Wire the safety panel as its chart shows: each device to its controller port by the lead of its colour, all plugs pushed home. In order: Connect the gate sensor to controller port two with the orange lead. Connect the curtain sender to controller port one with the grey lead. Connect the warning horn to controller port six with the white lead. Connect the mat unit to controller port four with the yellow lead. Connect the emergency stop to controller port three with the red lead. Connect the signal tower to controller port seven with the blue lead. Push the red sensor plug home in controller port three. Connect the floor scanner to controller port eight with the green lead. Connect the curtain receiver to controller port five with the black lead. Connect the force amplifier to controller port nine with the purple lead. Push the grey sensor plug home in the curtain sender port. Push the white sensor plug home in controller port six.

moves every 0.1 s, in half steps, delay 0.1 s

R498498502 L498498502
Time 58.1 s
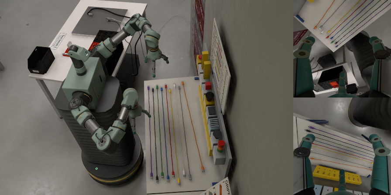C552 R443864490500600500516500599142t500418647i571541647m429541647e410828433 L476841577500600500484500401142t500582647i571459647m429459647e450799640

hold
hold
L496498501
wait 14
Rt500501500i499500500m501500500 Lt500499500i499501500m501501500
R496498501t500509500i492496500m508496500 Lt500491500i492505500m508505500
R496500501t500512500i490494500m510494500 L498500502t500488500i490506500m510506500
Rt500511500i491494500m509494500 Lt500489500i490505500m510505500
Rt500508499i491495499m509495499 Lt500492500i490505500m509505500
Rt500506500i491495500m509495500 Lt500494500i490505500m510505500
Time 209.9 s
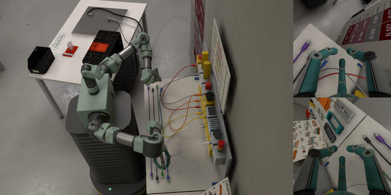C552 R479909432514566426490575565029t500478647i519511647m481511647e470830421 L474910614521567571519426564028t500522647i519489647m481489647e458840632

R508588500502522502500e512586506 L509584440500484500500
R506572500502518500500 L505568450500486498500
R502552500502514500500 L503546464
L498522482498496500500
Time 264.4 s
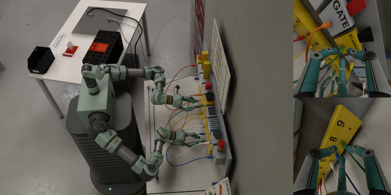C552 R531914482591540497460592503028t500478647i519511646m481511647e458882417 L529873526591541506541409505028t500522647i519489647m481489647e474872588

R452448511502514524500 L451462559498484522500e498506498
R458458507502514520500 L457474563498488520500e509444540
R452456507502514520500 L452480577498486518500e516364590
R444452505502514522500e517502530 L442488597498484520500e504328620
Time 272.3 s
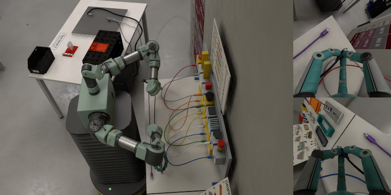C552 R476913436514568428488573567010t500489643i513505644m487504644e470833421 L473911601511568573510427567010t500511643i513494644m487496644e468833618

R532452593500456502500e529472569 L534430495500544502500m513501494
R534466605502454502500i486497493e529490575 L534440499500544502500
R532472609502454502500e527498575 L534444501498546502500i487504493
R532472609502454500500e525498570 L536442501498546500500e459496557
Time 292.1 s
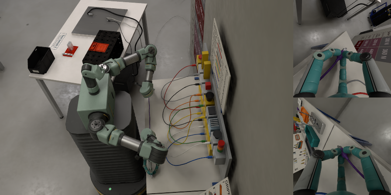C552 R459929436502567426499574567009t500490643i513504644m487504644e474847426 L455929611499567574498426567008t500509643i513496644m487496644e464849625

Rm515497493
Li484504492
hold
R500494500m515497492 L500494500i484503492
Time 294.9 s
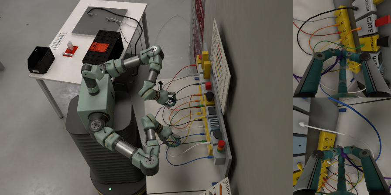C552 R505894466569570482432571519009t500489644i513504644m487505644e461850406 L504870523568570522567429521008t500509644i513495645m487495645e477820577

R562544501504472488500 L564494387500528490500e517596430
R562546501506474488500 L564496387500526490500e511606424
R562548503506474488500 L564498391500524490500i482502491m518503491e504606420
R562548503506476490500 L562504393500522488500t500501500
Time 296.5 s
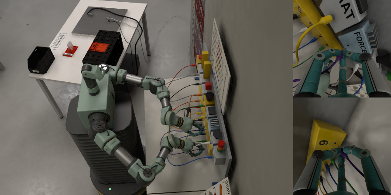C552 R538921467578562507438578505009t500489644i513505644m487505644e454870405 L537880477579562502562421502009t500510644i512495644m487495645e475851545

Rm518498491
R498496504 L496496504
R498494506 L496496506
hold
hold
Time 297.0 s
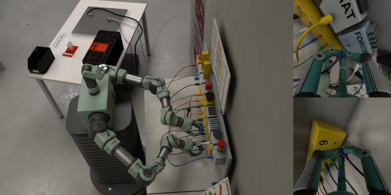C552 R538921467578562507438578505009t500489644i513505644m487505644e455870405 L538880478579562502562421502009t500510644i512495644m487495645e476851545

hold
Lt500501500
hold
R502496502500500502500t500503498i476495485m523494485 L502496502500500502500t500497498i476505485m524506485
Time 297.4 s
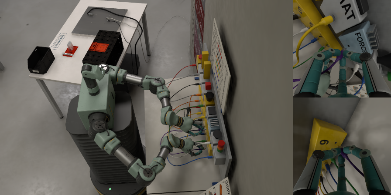C552 R538921467578562507438578505009t500489644i513505644m487505644e455870405 L538880478579562502562421502009t500511644i512495644m487495645e476851545

R512494502502502504500t500504497i475494484m524494484 L510494500500502508500t500495498i475506484m525506484
R518492504t500504498 L516492500500502510500
R518494502500500504500i476495485m523495486 L516492500i476505485m524505485
R514496502t500503499 L512496502t500497499i476505486m524505486
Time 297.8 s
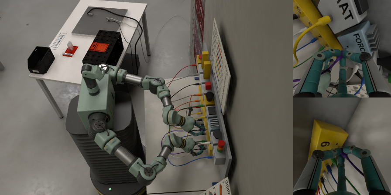C552 R541921467577563507436577506008t500490644i512504644m488505643e456869406 L540880478576565501565424501008t500509643i512495644m488495644e475849544

R512496500 L510496504
R510496502 L508496504
R508496502t500502499 L508496504i476505485m524505485
R508498502 L508498504
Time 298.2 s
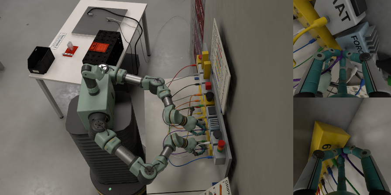C552 R542921467577564508436576505008t500490644i512504644m488505643e457868407 L542879477576565501565424501008t500509644i512495644m488495644e475849544

Lt500498499
R506498502
hold
Ri476495485
Rt500501500 L502500504500500500500
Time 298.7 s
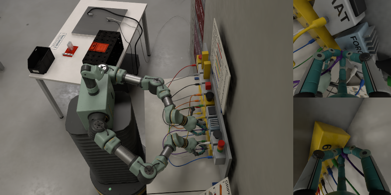C552 R542921467577564508436576505008t500490643i512505644m488505644e457868407 L542879477576565501565424501008t500509644i512495644m488494644e475849543

hold
Rm523495486 L504500504t500499500i476505486m524505486
R506498502m523496486 L506502506
R508498502i476496486 L508504506
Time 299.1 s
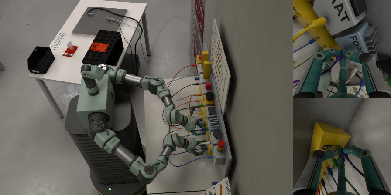C552 R543921467577564508436576505008t500490644i512505644m488505644e457868407 L542880477576566501566424501008t500509644i512494644m488494644e475849543

R508500502
R504498502t500501500i488497494m512497494 L506502504t500499500i488503494m512503494
R500498500t500499500i500499500m500499500 L500500502t500501500i499500500m500501500
R498496500t500498500i501500500m499500500 L498498502t500502500i501499500m499500500
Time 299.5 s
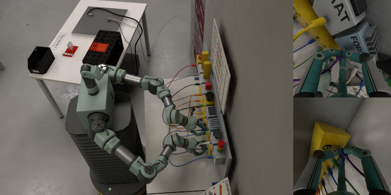C552 R543921467577564508436576505010t500490644i513506644m487506644e458868408 L543880477576565501565424501009t500509644i513494644m487494645e475849543

Rt500496500i502501500m498501500 Lt500504500i502499500m498499500
R494498502500502496500 L492498502500500494500t500504500i502499499m498498499
R484502502500502488500 L482500502500500486500
R476504504500502482500 L474504501500500478500i501500500m499499500
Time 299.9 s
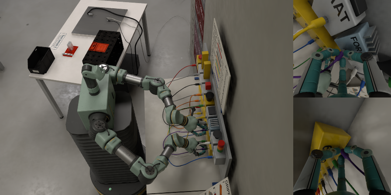C552 R543921467578562507438578506015t500486644i515507644m485506644e457869407 L542880477578563501563422501016t500513644i515492644m484492644e475850544

R474506501500502476500 L472506503500500476500m501501500
R476506504500502476500 L476506502500500476500t500504501i501499501m500500501
R480510504500502476500m502499500 L480508502500498476500t500505502i501498501m499499501
R484508502500502476500t500496502i501501501m500501501 L482508502500498476500t500506503i501498502m498498502
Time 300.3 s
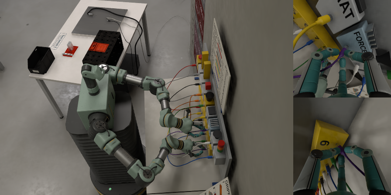C552 R539923467586550506449586507015t500486644i515507644m485506644e452876406 L539881477586551501551414501019t500516645i516492645m484492645e475855546

R484510502500502476500t500495503i502502502m498502502 L482508502501498474500t500504502i502498502m498498502
R486506502500502476500t500496502i501503502m498503502 L484508502501500474500t500501501i500499501m500499501
R490504504500502476500t500504499i494498498m506498498 L490504502501500474500t500493497i492504496m508504496
R494502504500502480500t500512495i485493493m514493493 L494502504500500480500t500498499i497502499m504501499
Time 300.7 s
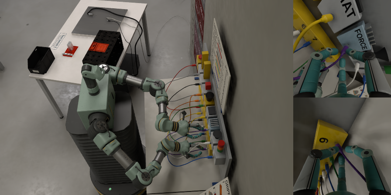C552 R537924467593538505462592508019t500483646i515509646m485508645e448883406 L536883477593537502537407500020t500518646i516491646m484491646e475859546

Rt500501500i498499500m502500500 Lt500493497i490506495m510505495
Rt500495502i505503503m495503503 Lt500503502i503499502m497498502
R498498502500500498500t500492504i508505504m492505505 L498498502t500498500i497502499m503502499
R500496502t500495502i499500502m500500502 Lt500502502i503498503m497498503
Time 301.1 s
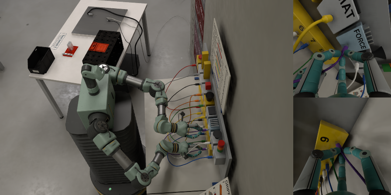C552 R537924467594533505467594508017t500483646i514508646m486508646e447886406 L536883477595532502532405500013t500516645i512493644m488493645e474860546

Lt500497501i499500502m501500502
Ri495497500m505497500 Lm500500502
Ri496497500m505497500 Lt500502501i497502501m503502501
Rt500507498i492495496m507496496 Lt500499499i499501499m501501499
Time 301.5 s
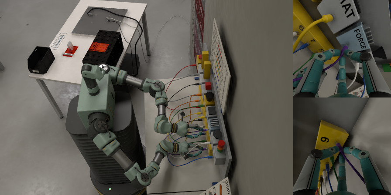C552 R537924467594532505467594508013t500482646i511506647m489506647e447886406 L536883477595532502532405500011t500514647i511493647m489493647e474860546

Rt500503500i498499500m502499500 Lt500495497i494504496m506504496
Rt500501500i499499499 Lt500492497i493504496m507504496
Rt500505497i491495495m508495496 Lt500494498i495503497m505503497
Rt500512494i482489489m517490489 Lt500496499i494503497m505503497
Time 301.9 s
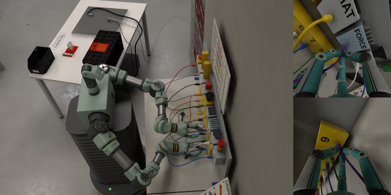C552 R537924467595532505467594508007t500484646i508505646m492505646e447886406 L536883477595532502532405500004t500510645i509495645m492495645e474860546

Rt500516492i478487485m521488485 Lt500496498i493504496m506503496
R500494502t500511495i482490488m518491488 L498494502t500495498i492504496m507504496
R502488502t500512494i480490486m520491487 L500488502t500494497i491505495m508505495
R508486502t500513493i479490485m521491485 L506486502t500493497i490505495m509505495
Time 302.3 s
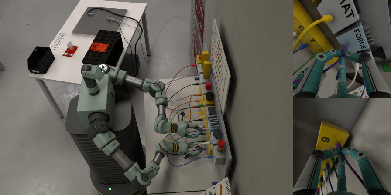C552 R537924468595532505468594508003t500488644i507503646m492502646e447885406 L536882477595532502532405500003t500510645i508495645m492496645e474860546

R514488502m521491486 L512488504t500492496i490506493m510506494
R520494502 L518494506t500492496i489506493m511506493
R524496502 L524498508t500492496i488507493m513507493
R526498500 L526502508t500491495i487507492m513507492
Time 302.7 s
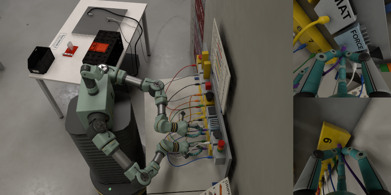C552 R538922467595532505467594508002t500488644i507503646m492502645e448885407 L537881477595532501532405500002t500509644i508496644m492496644e475859546

Lt500490495i486508491m514508491
R524500500 L522504508i485509491m515508491
Lt500489494i484509490m516509490
R516500500 L516502508i483510489m517509489
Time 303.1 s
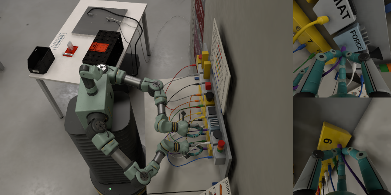C552 R539923468594532505467594508002t500489643i507503646m493503645e448885408 L538881477595532502532405500002t500508644i508495644m492496644e475858546

R504496502 L504500506
R500496502 L498500504
hold
R500494502
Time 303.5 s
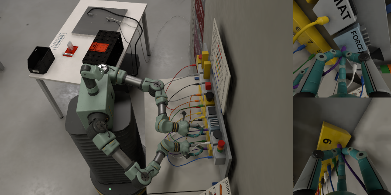C552 R539923468595532505467594508002t500489644i507503646m493503646e448885407 L538881477595532502532405500002t500508644i508495644m492496644e475859546

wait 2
Rt500511494i480489486m520490486 Lt500488493m517509489
Rt500506497i487493491m513494491 L500498504t500494496i489506493m511506493
Rt500497501i500501498m499502498 Lt500505500i501499499m499499499
Rt500490503i510507501m490508501 Lt500512502i510494502m490494502
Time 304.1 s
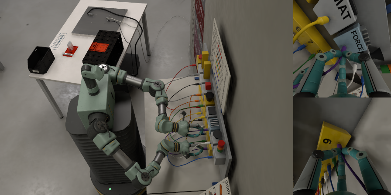C552 R539923467594532505467594508003t500488644i508503645m492503645e448885407 L538881477595532502532405500003t500509644i508496644m492496644e475859546

Rt500489503i512508502m488509502 Lt500514503i512493503m488492503
Rt500488503i512507501m489508502
Rt500496501i506504501m495503501 Lt500504501i505497501m495497501
R498496502i502501500 Li501499500m499499500
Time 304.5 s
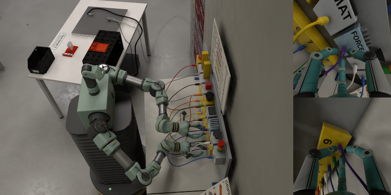C552 R539922468594532505467594508029t500477647i519511646m481511647e448885407 L539881477595532502532405500029t500523647i519489647m481489647e475859546

Rt500501500 Lt500499500
R496496502i499500500 L494496502
R494494502 L492496504
R490490502 L488492504
R486486502 L484486504
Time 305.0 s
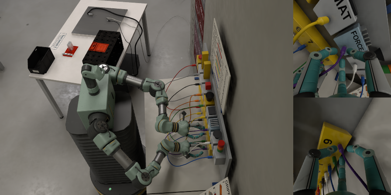C552 R539922468594532505467594508029t500478647i519511647m481511647e448885406 L538881477595532502532405500028t500522647i519489647m481489646e475859546

R476476504498502504500 L476474506498498504500
R466464505500506510500 L468464509498494508500
R456446509500512518500 L454450523498488516500e500492496
R446436513500516524500 L443442539496484524500
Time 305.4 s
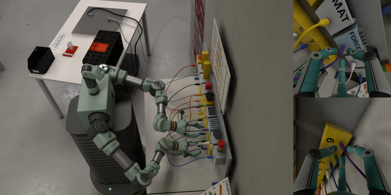C552 R534918468593536503464593509028t500478647i519511647m481511647e448883405 L534877478593535503535406502028t500522647i519489647m481489646e475859546

R442432515497518528500 L439446559495480528500
R442440515497516528500 L440458577495480528500e504512520
R446446511497514526500e530482519 L444474585498482524500e513484538
R450454507498512522500e526482517 L448482585498486520500e529424567
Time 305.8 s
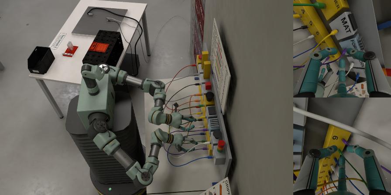C552 R524908469586550494451586512028t500478647i519511647m481511647e452880407 L523869488586550512550414509028t500522647i519489647m481489646e475860550

R450456503498512520500 L448490585498488516500e530374581
R444456503498512518500e518490512 L442494597498486518500e522342592
R438452503498514520500e530478521 L434498611498484520500e504340594
R436448503498514520500e538458521 L432498621498484524500e490356598
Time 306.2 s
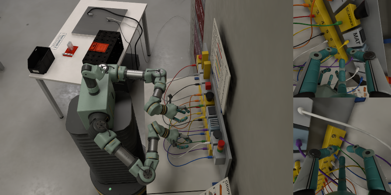C552 R515901469579560488441580515028t500478647i519511647m481511647e455877410 L514868504579559517557419514028t500522647i519489647m481489646e480834565

R438448507498512520500t500502499i499499499m502499499e550422517 L432500623498484524500t500499500
R448456519500510518500t500501500i499499500m501499500e554398521 L444502625498486520500i499501500m501501500
R459466531500508514500t500501500e555384531 L456504625498490516500
R475480548498508510500e557396547 L471506631
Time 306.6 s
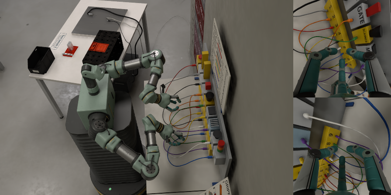C552 R505893471571569483434573519026t500479646i518511646m482510646e464861414 L503869525570568522565427520027t500521647i519489647m481489646e477820583

R487488562e557408567 L485506636
R493494572e553424575 L491508638500498502500
R495496574e544438581 L493508636
R495496574e538446581 L493506634
